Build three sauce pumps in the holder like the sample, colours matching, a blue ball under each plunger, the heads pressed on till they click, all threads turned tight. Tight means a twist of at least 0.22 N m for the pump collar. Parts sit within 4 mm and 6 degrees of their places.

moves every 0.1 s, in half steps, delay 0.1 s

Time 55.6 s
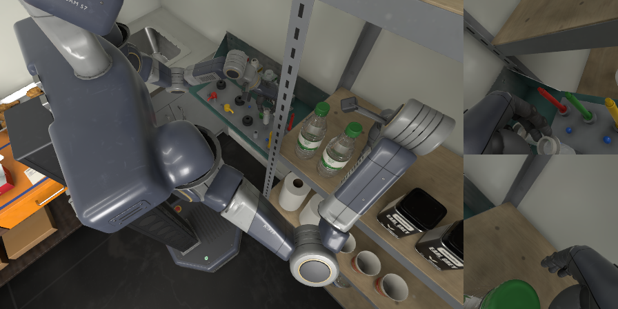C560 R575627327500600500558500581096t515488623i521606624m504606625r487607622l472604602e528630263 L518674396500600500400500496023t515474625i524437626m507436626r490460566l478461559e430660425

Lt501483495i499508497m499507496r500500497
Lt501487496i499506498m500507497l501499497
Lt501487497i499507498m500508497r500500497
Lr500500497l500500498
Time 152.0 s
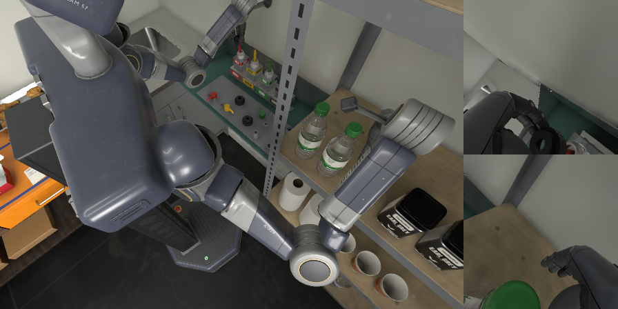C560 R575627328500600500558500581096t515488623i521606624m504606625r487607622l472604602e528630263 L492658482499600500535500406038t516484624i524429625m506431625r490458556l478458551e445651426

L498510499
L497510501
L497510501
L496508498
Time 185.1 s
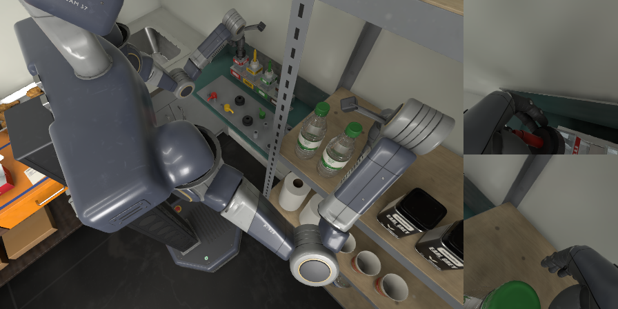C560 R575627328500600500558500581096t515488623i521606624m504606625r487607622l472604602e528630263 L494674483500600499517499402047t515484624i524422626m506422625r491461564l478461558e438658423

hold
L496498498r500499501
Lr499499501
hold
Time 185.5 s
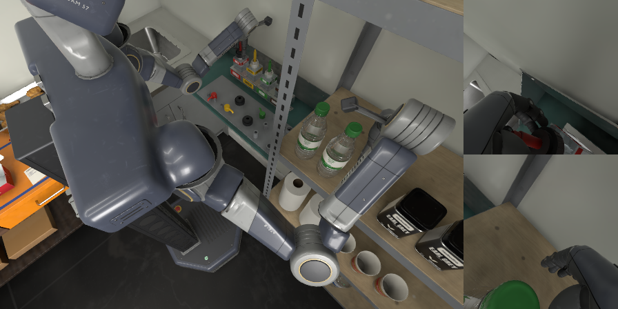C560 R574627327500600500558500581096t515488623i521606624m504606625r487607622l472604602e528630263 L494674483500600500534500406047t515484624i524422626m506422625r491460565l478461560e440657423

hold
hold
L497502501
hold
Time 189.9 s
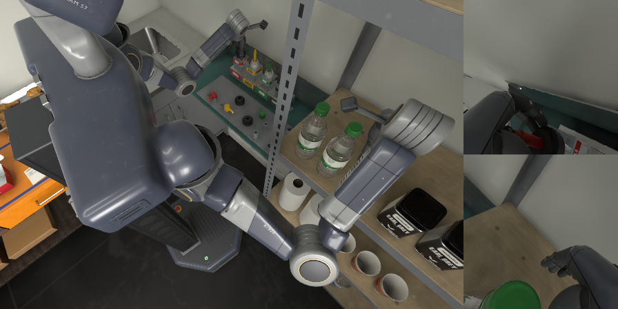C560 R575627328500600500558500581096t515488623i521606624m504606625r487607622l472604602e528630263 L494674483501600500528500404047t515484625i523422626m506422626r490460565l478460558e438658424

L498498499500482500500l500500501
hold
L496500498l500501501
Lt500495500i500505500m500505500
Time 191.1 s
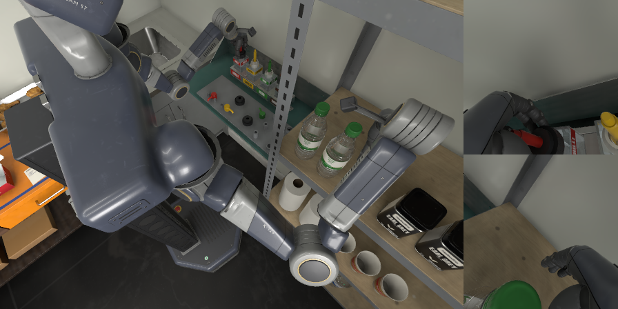C560 R574627327500600500558500581096t515488623i521606624m504606625r487607622l472604602e528630263 L494675482498600500444499417038t516480624i524426625m506426625r490460563l479461557e424663423

L497500501499604497500
L496500498500602500500r500500497l500500498
L496500498500602500500r500500497l500500498
L496502500498604499500
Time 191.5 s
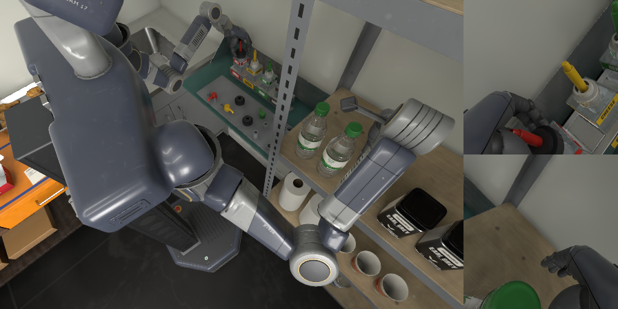C560 R574627328500600500558500581096t515488623i521606624m504606625r487607622l472604602e528630263 L494675482499600501402499480038t515480624i524427625m506426625r491460559l479460554e420658431

L496502498498604499500r500499498l500499498
L496500498498594499500
L496500498500556500500
L496500498500518500500r499499499l500499499
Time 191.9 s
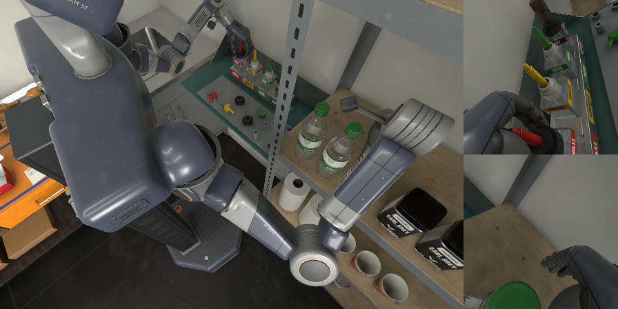C560 R575627328500600500558500581096t515488623i521606624m504606625r487607622l472604602e528630263 L494675483500600501409500542038t515480624i524427625m506426625r491459557l479459552e425647441

hold
hold
Lr500499499
L498500499
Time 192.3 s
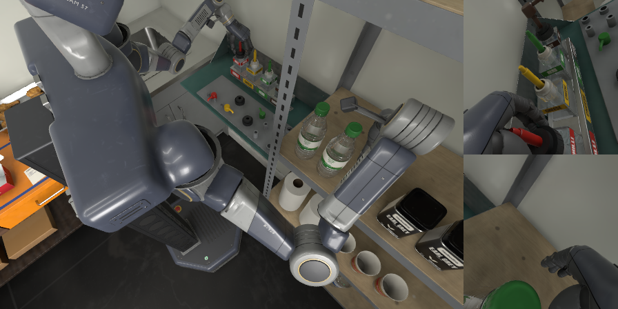C560 R574627328500600500558500581096t515488623i521606624m504606625r487607622l472604602e528630263 L494675482500600501410500543038t515480624i524427625m506426625r490458557l478459551e425647441

Lt501486498i499507499m500508498
L498500499500498500500t500496500i500502500m500502500
L498500499500486500500t500501500i500499500m500499500r500501501
L496502498500450500500t500502500i500498500m500498500
L496502498500414500500t501503500i500496500m500497500
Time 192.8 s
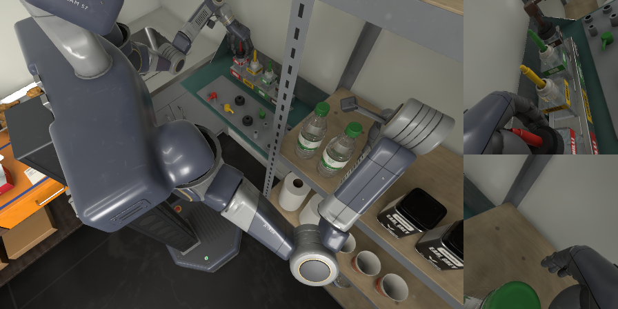C560 R575627328500600500558500581096t515488623i521606624m504606625r487607622l472604602e528630263 L494675483499600500406499534041t515482624i524426626m506425626r490458557l478459551e423650439

L498498499500400500500
L498496499500398500500m500498500
L498498499500400500500
L501500498500400500500r500500501l500501501e509522465
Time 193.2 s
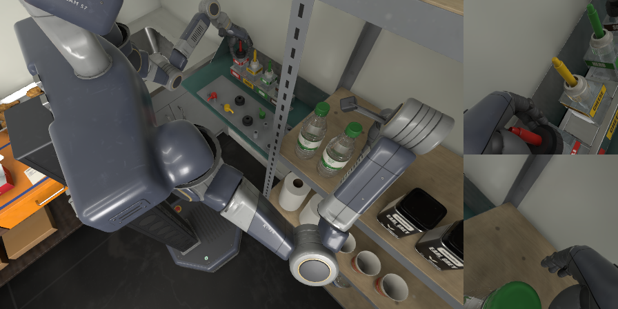C560 R574627328500600500558500581096t515488623i521606624m504606625r487607622l472604602e528630263 L493675482499600500408499461047t515484625i524422626m506422626r490459557l478459551e421661427

L500500500500398500500r500501504l501502503
L500498500502408501500l500502505
L498498499502446501500r500501506
L498498499500482500500r500500505
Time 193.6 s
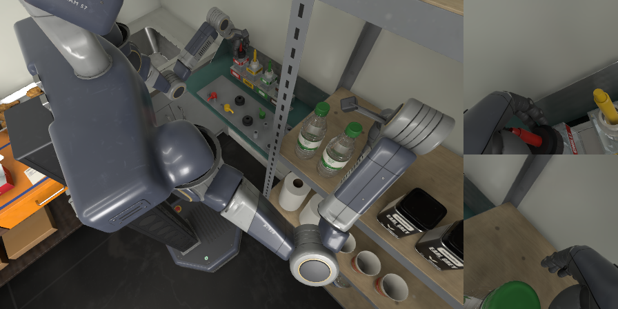C560 R575627328500600500558500581096t515488623i521606624m504606625r487607622l472604602e528630263 L494675482500600500454500411047t515484625i524422626m506422626r490460561l478461555e425663422

Li499500500l501500502
hold
Lt500495500i500506500m500506500r500500502l501500503
L497500501500502500500
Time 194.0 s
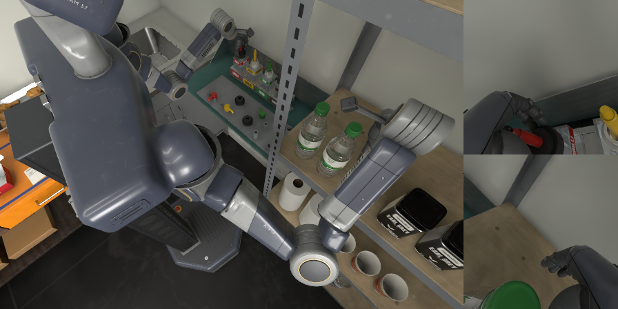C560 R574627328500600500558500581096t515488623i521606624m504606625r487607622l472604602e528630263 L494675482500600500457500410047t515484625i523422626m506422626r490460565l479461557e425663422

L497500501500504500500t499495500i500506500l500500502
L498500499500504500500t499498499i500502499m500501499
L498500499500508500500t500485497i499507498m500507498r500500498l500500499
L497500501500520500500t502472493i498513497m499512496r500500497l500500497
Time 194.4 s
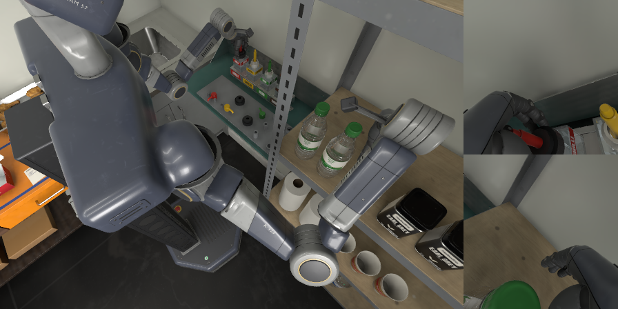C560 R575627328500600500558500581096t515488623i521606624m504606625r487607622l472604602e528630263 L494675483500600500454500411041t515482624i524427625m506426625r490460566l479461560e425663422

L497498501500532500500t503465489i498517496m499516494
L496498500500538500500r500500497l501500497
L497500501500538500500t503466489i498518496m500517495r500500497
L497498501500536500500l501499498
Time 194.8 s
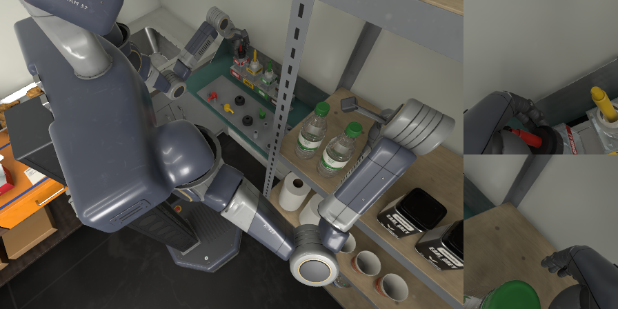C560 R575627328500600500558500581096t515488623i521606624m504606625r487607622l472604602e528630263 L494675483499600500434499425037t516479624i524427625m506427625r490460563l479461556e422663424

L498498499500538500500r500500497l500500498
L497500501500538500500t502466489l500500498
L496500498500538500500
L496500498500536500500m500516494r500499497l500499498
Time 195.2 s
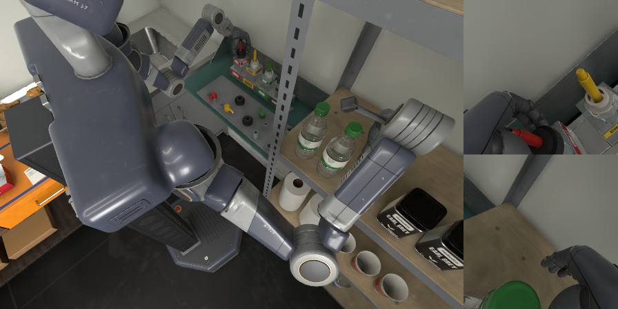C560 R575627328500600500558500581096t515488623i521606624m504606625r487607622l472604602e528630263 L494675483499600500416499446037t517480624i524428625m506427625r491460560l479461554e421661426

L497500501498536499500
L497500501498538499500
L496498498500538500500t499466488r499499499l500499499
L496498498500538500500
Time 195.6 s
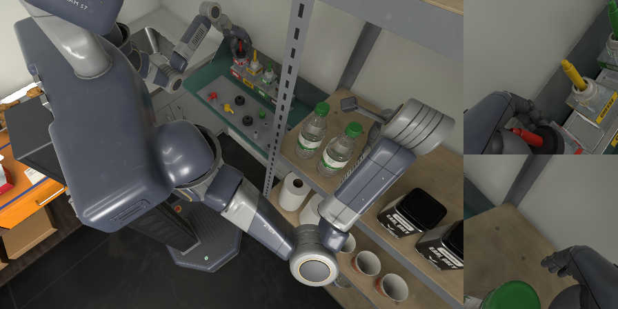C560 R574627328500600500558500581096t515488623i521606624m504606625r487607622l472604602e528630263 L494675483499600500404499472037t519480624i523427626m506428625r491459557l479460552e420659430

L498498499500538500500e497480525
L496498498501538498500t496467489i499519495r500499499l500499499
L497498497500540500500
L497498497500540500500t492467489r500498499
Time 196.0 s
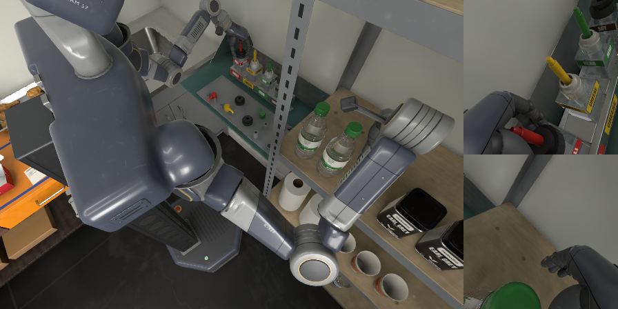C560 R574627328500600500558500581096t515488623i521606624m504606625r487607622l472604602e528630263 L494675483500600501400500499036t523479624i523426626m505428625r490458556l478458551e420654435

L496498498501492498500t490467489
L497498497t488467489m501514495
L497498497500492500500
Lt490467489
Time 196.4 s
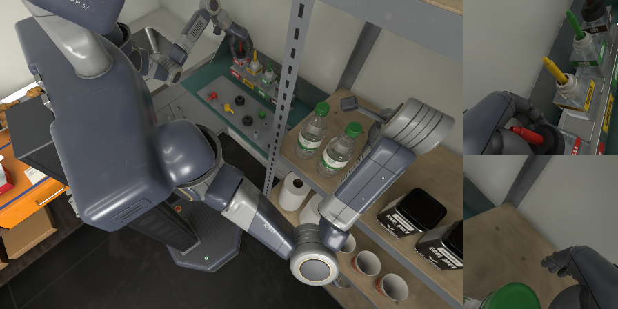C560 R574627327500600500558500581096t515488623i521606624m504606625r487607622l472604602e528630263 L494675483500600501400500498037t520479624i524426626m505428625r490457556l478458551e420656434

hold
hold
Lt489467488
L497498501500506500500
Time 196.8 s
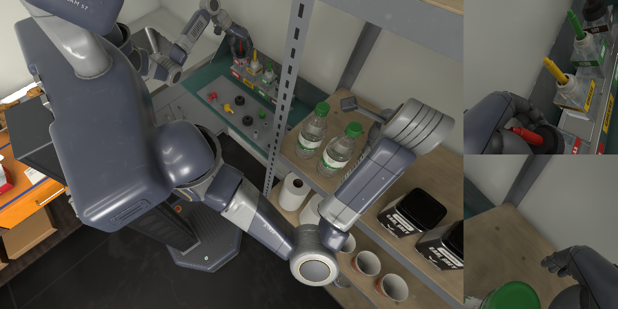C560 R574627328500600500558500581096t515488623i521606624m504606625r487607622l472604602e528630263 L494675483500600500400500498037t520479624i524427626m505428625r490457556l478458551e420655434

L497498501500514500500
L498498499500520500500
L498498499501524498500t488467488
L496498498501524498500
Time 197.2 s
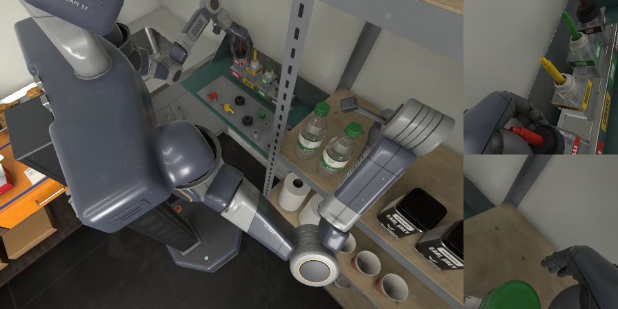C560 R574627328500600500558500581096t515488623i521606624m504606625r487607622l472604602e528630263 L494675483500600500400500506037t520479624i523427626m505428625r490457556l478458551e421654436

L497498501500516500500t486467488
hold
Lt496469489m501514495
hold
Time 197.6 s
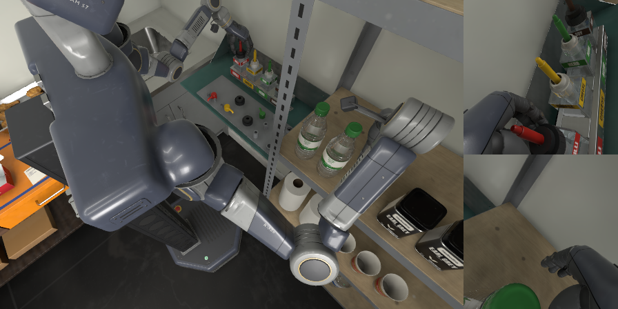C560 R574627328500600500558500582096t515488623i521606624m504606625r487607622l472604602e528630263 L494675483500600501401500514036t511478624i524426626m506429625r490457556l478458551e421653437

hold
Lt498479494i499513497m500509497
L497496497t499495499i500503499m500502499
Lt500501500i500499500m500499500
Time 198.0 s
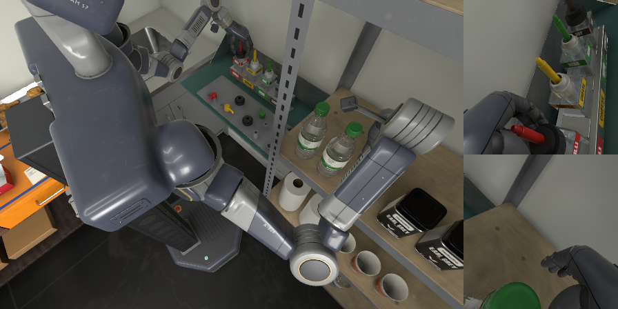C560 R574627328500600500558500581096t515488623i521606624m504606625r487607622l472604602e528630263 L494675483500600501401500514036t512479624i524426626m506429625r490457556l478458551e421653437

Lt499502500i500498500m500498500
Lt499503500i500497500m500497500
L497496497t500505500i500495500m500495500r500501501l500500501
L496482498t502513500i500488500m500485500r500502504l500502504
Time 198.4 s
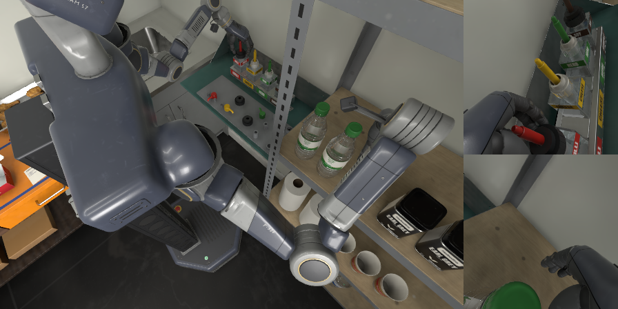C560 R574627328500600500558500581096t515488623i521606624m504606625r487607622l472604602e528630263 L494675483500600501401500515043t511482624i524422626m506425625r490457556l478458551e421652437

L497466497t503515500i500487500m500484500r500501503l500501503
L495444487500494500500i500491500m500489500r500502506l500501504
L491432472500486500500t502505500r500501504
L482450443500466500500r500500504l501502504
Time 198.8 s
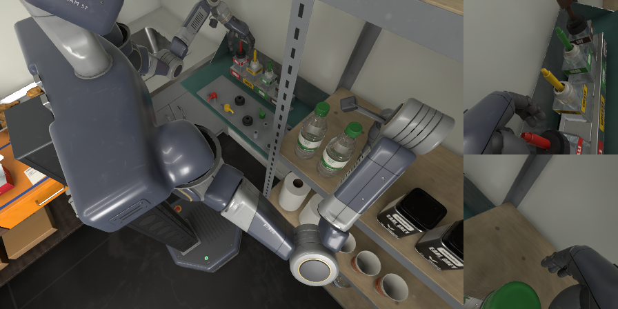C560 R574627328500600500558500581096t515488623i521606624m504606625r487607622l472604602e528630263 L493666481500600501401500512072t514496624i524410626m506410625r490459561l478459555e422651438

L475482414500446500500r500499503l501502503
L478502398500436500500r500500502l501501503
L490510395498434499500r500500502
L508524400497434501500r500501501
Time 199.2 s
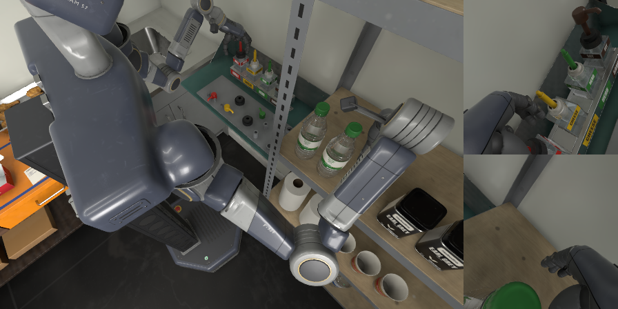C560 R574627328500600500558500581096t515488623i521606624m504606625r487607622l472604602e528630263 L489662463500600501404500472072t515497624i524409626m506410625r490459565l479461559e418665422

L518540412499434502500r500501501l500500501
L513562427500442500500
L501582444501456498500
L494588451500474500500
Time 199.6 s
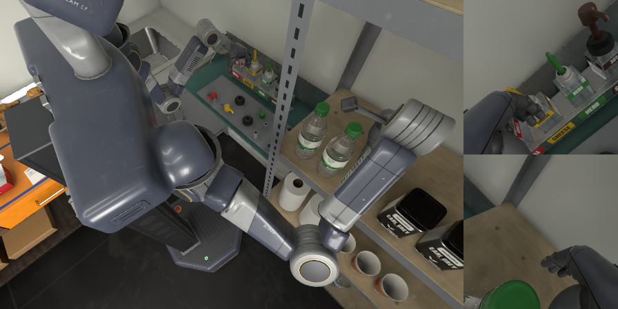C560 R575627327500600500558500581096t515488623i521606624m504606625r487607622l472604602e528630263 L492673444500600500426500432072t515497624i524409626m506410625r490460566l479461560e415673404

L494584455
L495566467
L496544479
L498522490
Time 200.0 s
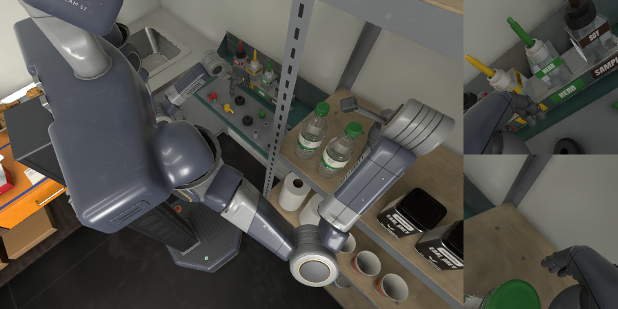C560 R574627327500600500558500581096t515488623i521606624m504606625r487607622l472604602e528630263 L491689436500600500432500427072t515497624i524409626m506410625r490460566l479461560e409675391

hold
hold
L496498500
Lt500496500i500501500m500503500
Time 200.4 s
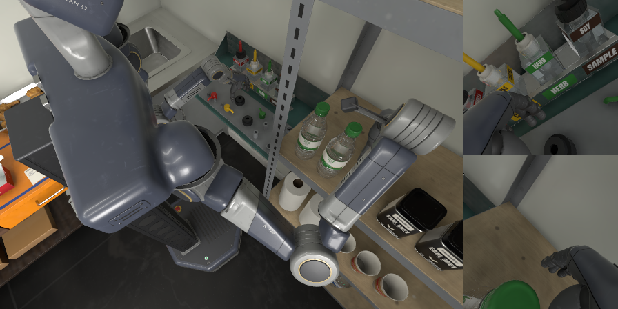C560 R575627328500600500558500581096t515488623i521606624m504606625r487607622l472604602e528630263 L491691435500600500431500427072t515497624i524409626m506410625r490460566l479461560e408675390

L496508500t500494500i500503500m500505500
L497518501
L497530501499498497500t500495500i500503500m500505500
L496536500t500495500i500503500m500505500
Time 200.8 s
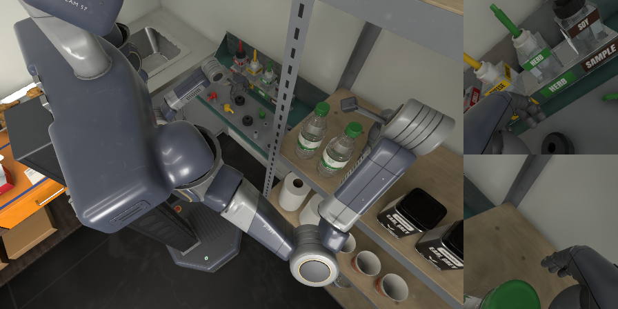C560 R575627327500600500558500581096t515488623i521606624m504606625r487607622l472604602e528630263 L491695435500600500432500427062t515491624i524412626m506415625r490460566l479461560e407675387

L496532500t500495500i500503500m500505500
L496524498t500496500i500504500m500505500
L497514501t500496500i500504500m500505500
Lt500496500i500504500m501505500
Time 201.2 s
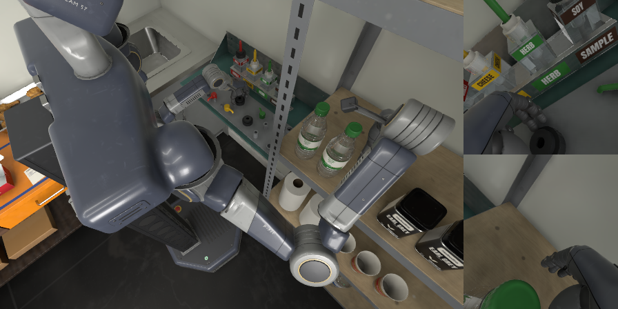C560 R575627327500600500558500581096t515488623i521606624m504606625r487607622l472604602e528630263 L491701435500600500432500427052t515486624i524417626m506421625r490460566l479461560e406675384

Lt500496500i500505500m501505500
Lt500497500i500505500m500505500
Lt500497500i500505500m500505500
Lt500501500i500506500m500501500
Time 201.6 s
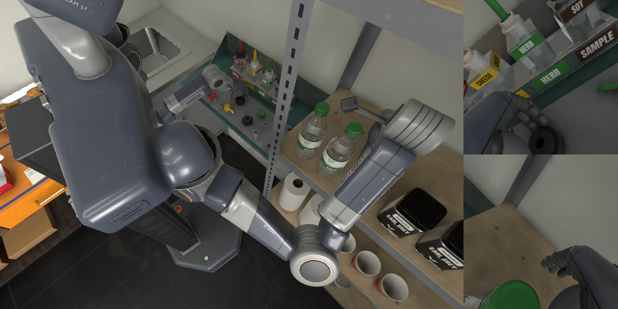C560 R575627327500600500558500581096t515488623i521606624m504606625r487607622l472604602e528630263 L491701435501600500432500427043t515483624i524422626m506426626r490460566l479461560e406675384

Li500506500
Li500506500
Li500507500
Lt500494499i499503499m500503499
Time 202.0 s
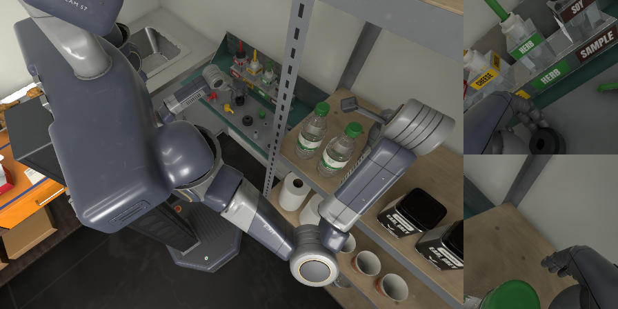C560 R575627327500600500558500581096t515488623i521606624m504606625r487607622l472604602e528630263 L491701435501600500432500427043t515485624i524428626m507427626r490460566l479461560e406675384

Lt500488499i499504499m500505499r500499498l500499498
Lt501482497i499505498m499507498r500500497l501500497
Lt501484497i499507498
L497498501t501489499i499507499r500500497l501499497
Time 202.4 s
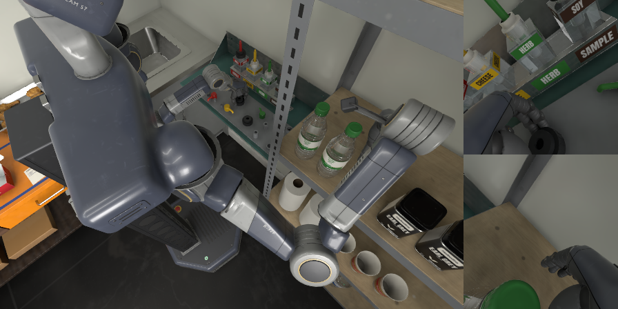C560 R575627327500600500558500581096t515488623i521606624m504606625r487607622l472604602e528630263 L491701435501600500432500427039t515482624i524428625m506428625r490460563l479461557e406675384

Lt501490499m500506499r500500497l501500498
Ll500500498
Lr500500497l500500498
hold
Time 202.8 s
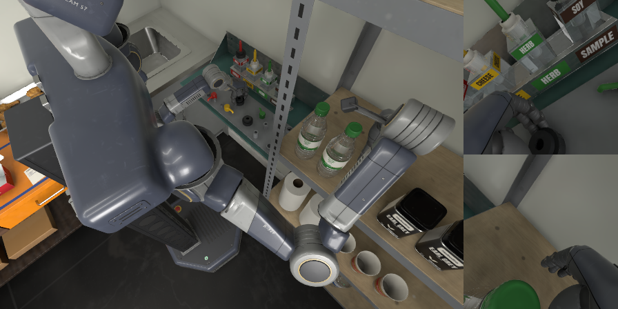C560 R575627327500600500558500581096t515488623i521606624m504606625r487607622l472604602e528630263 L491701435501600500432500427039t515483624i524428626m506429625r490460560l479460555e406675384

L497490501500498500500r500499497l500499498
L497474501
L499450502500490500500
L500422504500474500500r499499498l500499498
